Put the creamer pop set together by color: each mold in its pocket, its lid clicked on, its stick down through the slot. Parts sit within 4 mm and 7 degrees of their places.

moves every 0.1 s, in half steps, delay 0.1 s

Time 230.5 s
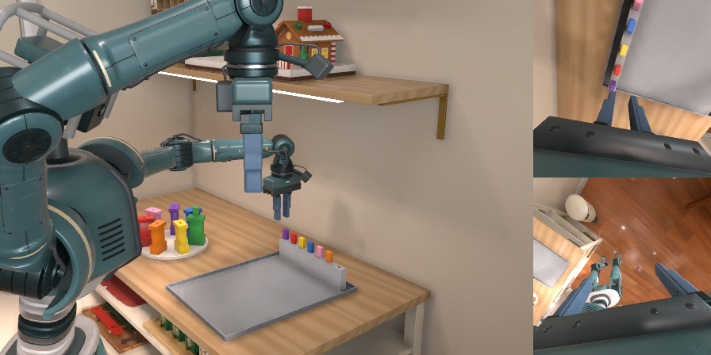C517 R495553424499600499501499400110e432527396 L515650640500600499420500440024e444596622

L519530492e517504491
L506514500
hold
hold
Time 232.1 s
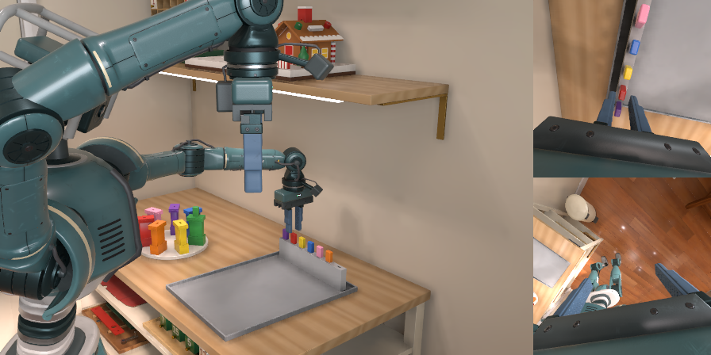C517 R495553424499600500501500400110e432527396 L520657638502600500417501444024e446597621

L500534500
L500522500
L500510500
hold
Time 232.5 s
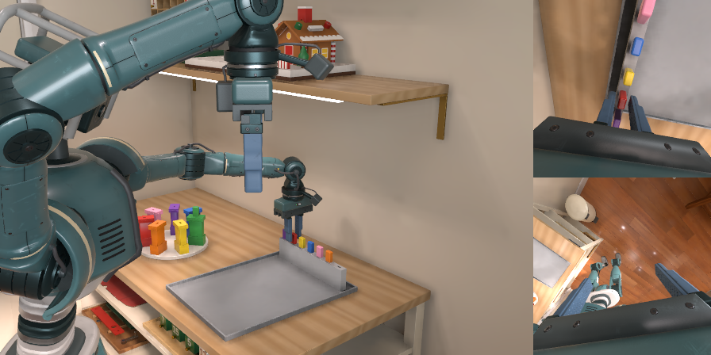C517 R495553424499600500501500400110e432527396 L519664638502600500417502444024e446599620

hold
L500500500500500500476
hold
hold
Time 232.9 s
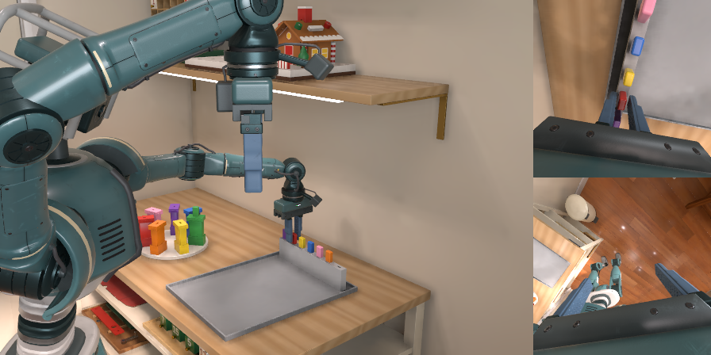C517 R495553424499600500501500400110e432527396 L519664638502600500417502444016e446600620

hold
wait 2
L500496500
L500476500
L500450500
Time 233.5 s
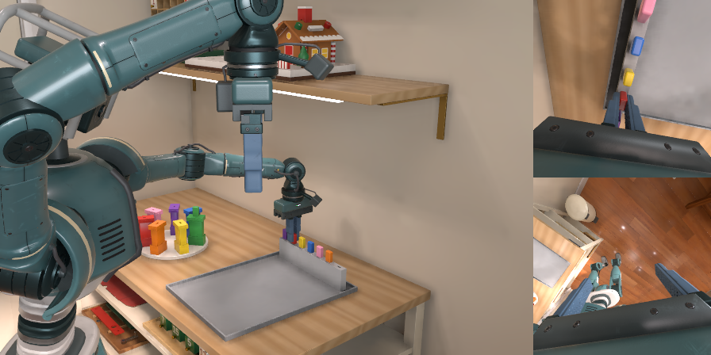C517 R495553424499600499501500400110e432527396 L519663638502600500417502444011e446599620

L502414500
L494394500500498500500
L459408511500488500500
L417440522500476500500
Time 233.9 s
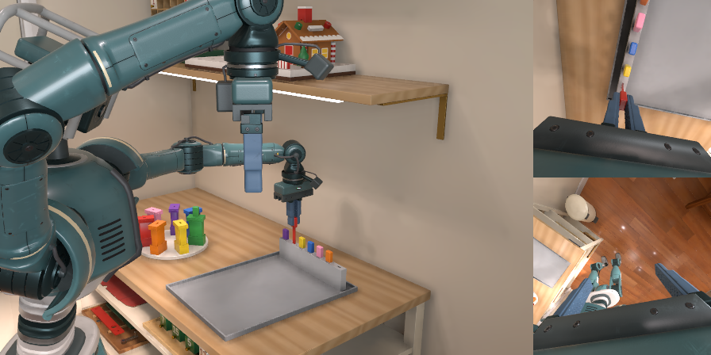C517 R495553424499600500501500400110e432527396 L518645638502600501418502442011e442593623

L390466530498466502500
L380480531498464502500
L378486531498462502500
L378488531500462502500
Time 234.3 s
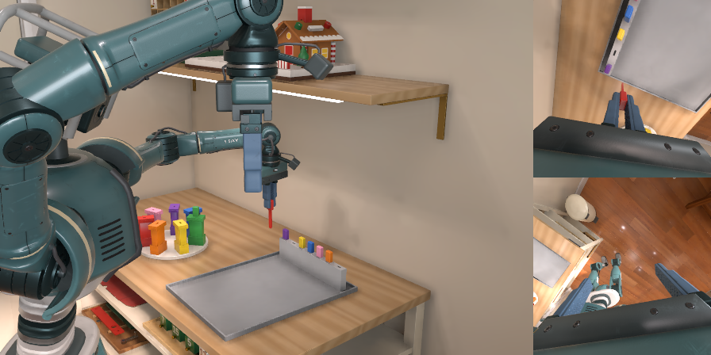C517 R495553424499600500501500400110e432527396 L495638644502600501434502425011e418589629

L376490534500462500500
L376492534498464500500e391480494
L378494531498464500500
L378496531498464500500
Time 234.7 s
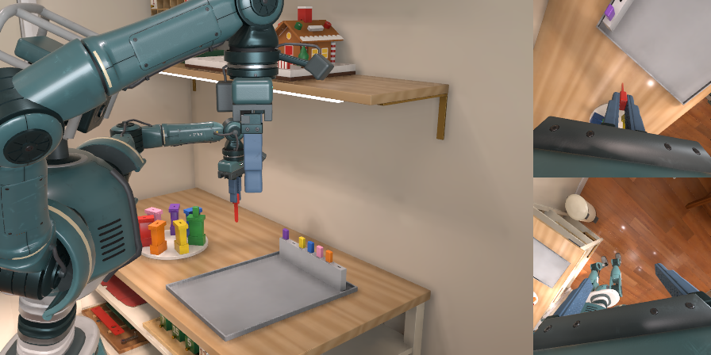C517 R495553424499600500501500400110e433527396 L473637650502600501454501411011e400585629

L376494532500464502500
L378494531500464502500e411488467
L378496533500462500500e417490462
L378498533500462500500e421492458
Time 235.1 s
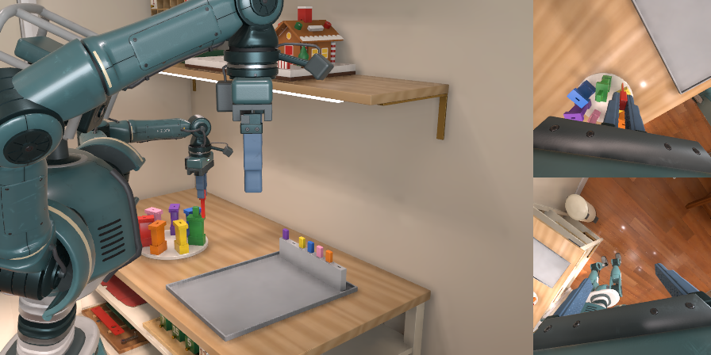C517 R495553424499600500501500400110e432527396 L444636658501600500482501402011e375581621

L376498532500464500500e429496457
L378500531500464500500
L382502531498466502500
L390504528498468502500
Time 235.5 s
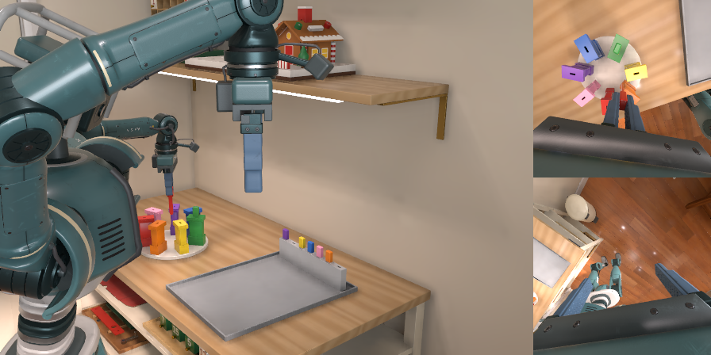C517 R495553424499600500501500400110e432526396 L418636664502600500509500400011e362579612

L417506522500476502500e472504476
L447508514502484500500
L476506506500492500500
hold
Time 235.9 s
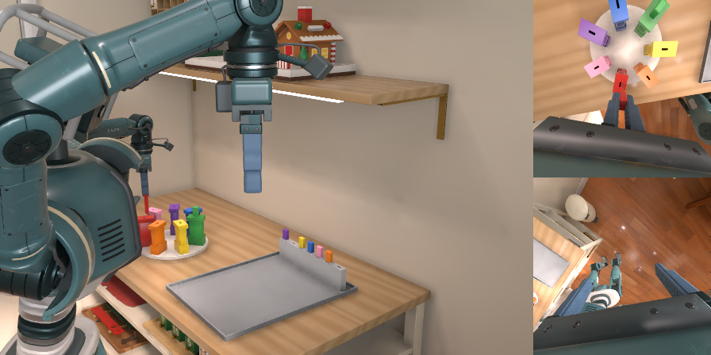C517 R495553424499600500501500400110e432527396 L404637668501600500524500403011e357580609

L502502500500500502500
hold
hold
L500502500
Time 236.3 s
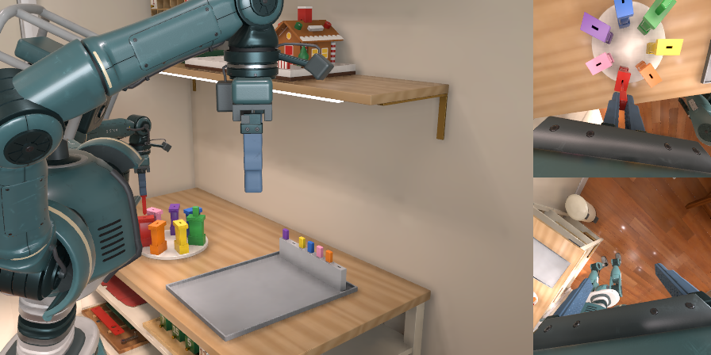C517 R495553424499600500501500400110e433527396 L403638668501600500525500403011e357580608

L502506500
L502510500
L500512502
L500512502
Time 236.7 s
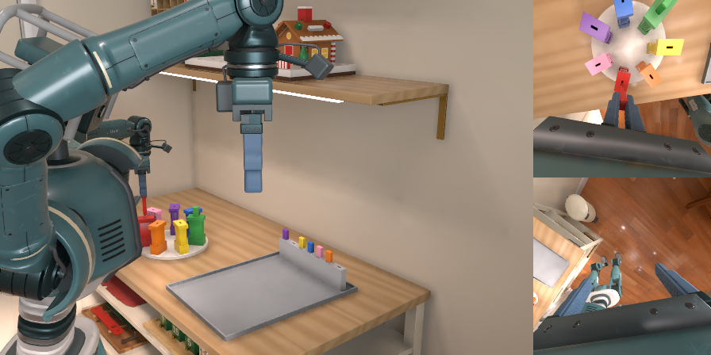C517 R495553424499600499501500400110e433527396 L403639668501600500525500403011e357580609

L500512500
L500508498
L500504500
hold
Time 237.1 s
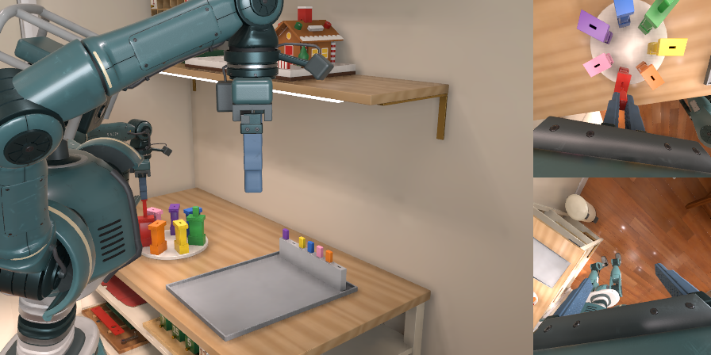C517 R495553424499600500501500400110e433527396 L403641668501600500525500403011e357581609

L500500500
L500502500
L500514500
L500530500
L500548500
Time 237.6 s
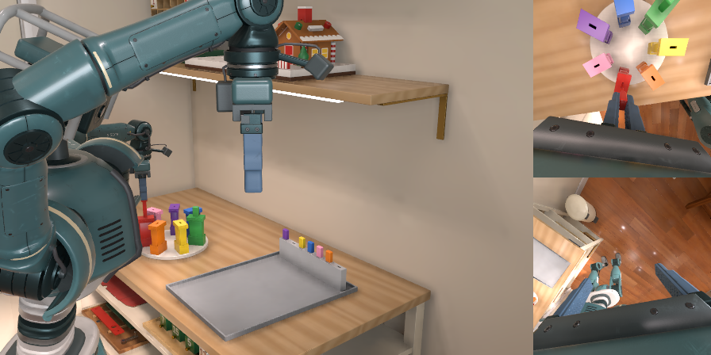C517 R495553424499600500501500400110e433527396 L403643668501600500525500403011e357581609

L498558500
L498550500e500522502
L498534500
L500516500
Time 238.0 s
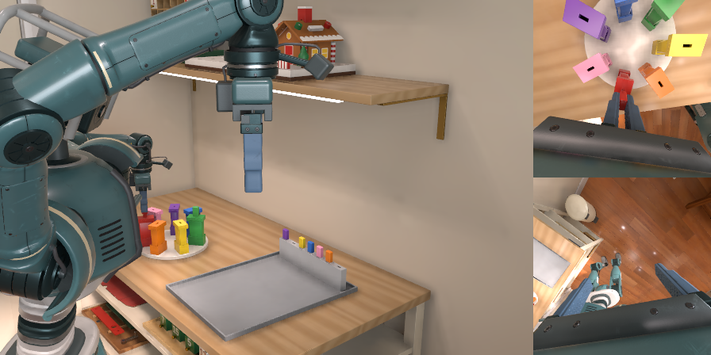C517 R495553424499600500501500400110e432527396 L403654668501600500525500403011e358585610

L500506500
hold
hold
L500500500500500500513
hold
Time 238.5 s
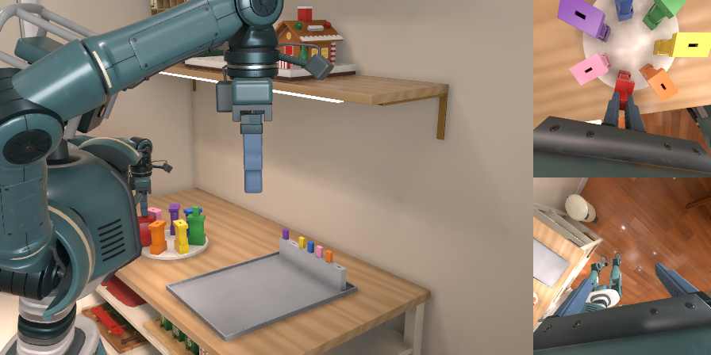C517 R495553424499600500501500400110e432527396 L403655668501600500525500403011e358586610

hold
hold
L500496500
L500478500
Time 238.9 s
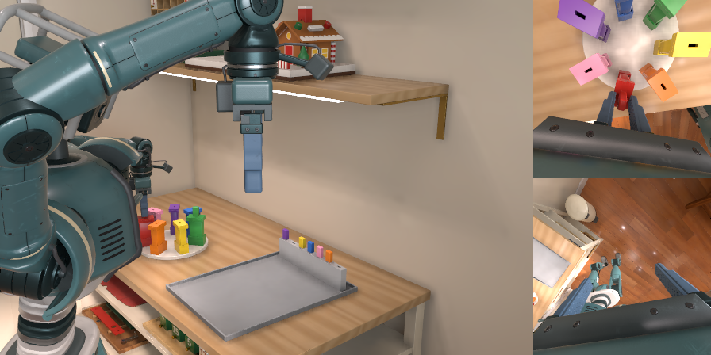C517 R495553424499600500501500400110e432527396 L403655668501600500525500403024e358585610

L504452500
L516422495500504500500
L535404487500510500500e504472500
L568422475500518500500e517482513
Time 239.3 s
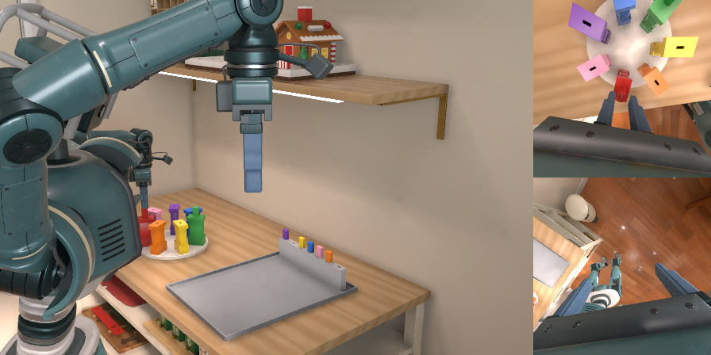C517 R495553424499600499501499400110e432527396 L404646668501600500524500403024e358582609

L600454464498526500500e534490527
L617480459498530500500e547496537
L621494457500532500500e555502540
L619504457500532500500e559506540
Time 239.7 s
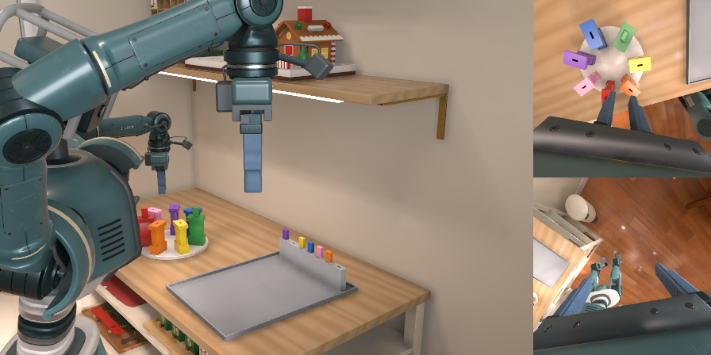C517 R495553424499600499501499400110e432527396 L425634660501600500505500400024e367579616

L619508457500532500500e567508541
L619512457500532500500e575512540
L619516457500532500500e583514538
L617518457500532498500e589514533
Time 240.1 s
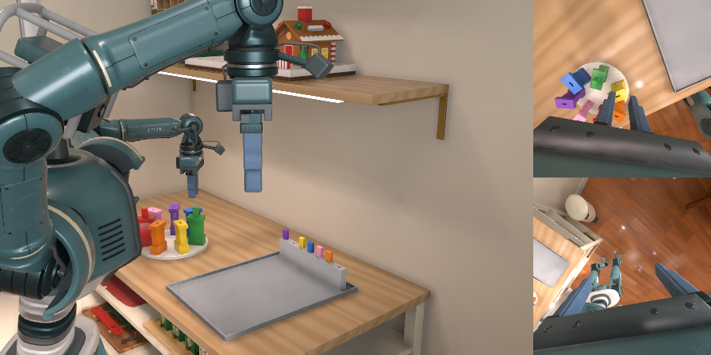C517 R495553424499600499501499400110e432527396 L450635651500600500481500402024e383581624

L617518457500534498500e594518529
L615520457500534498500e598522523
L615522457500532500500
L615524457500532500500
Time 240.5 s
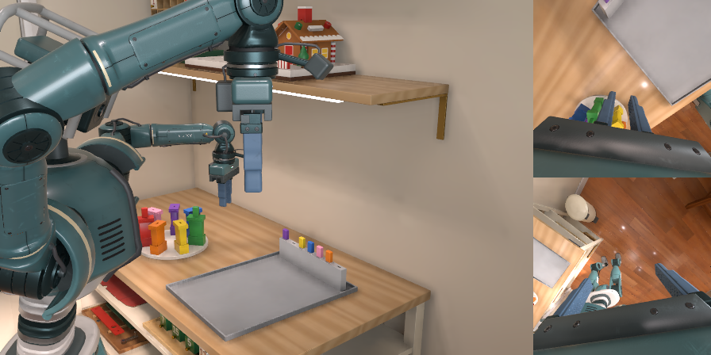C517 R495553424499600499501499400110e432527396 L472638643501600500461500408024e398584629

L615526457500532498500
L613528459500532498500
L615528459500532498500
L615530457500532500500
